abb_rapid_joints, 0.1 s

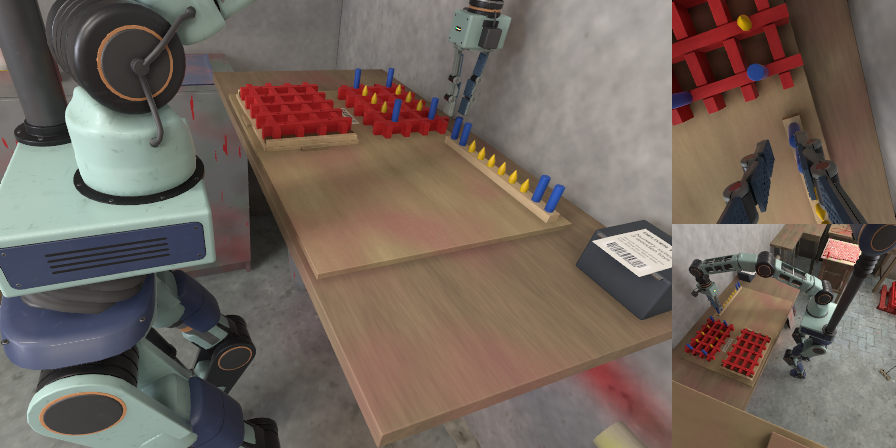R joints -20 58 -5 45 4 77 -70, 665 209 968, -1 -1 -100, 100 -5 -1, 26. Torso joints 363. Base. Camera 64 -506 1273, 35 73 -59, 93 -36 10
MoveAbsJ [-20.4,58.3,-5.1,45.4,4.0,77.1,-70.4], vmax, fine, tool0;
g_MoveTo 26.1;
Set_torso [362.5];
Set_base [0.0,0.0,0.0];

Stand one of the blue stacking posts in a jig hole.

MoveAbsJ [-19.4,60.6,-4.4,41.1,3.6,78.7,-73.7], vmax, fine, tool0;
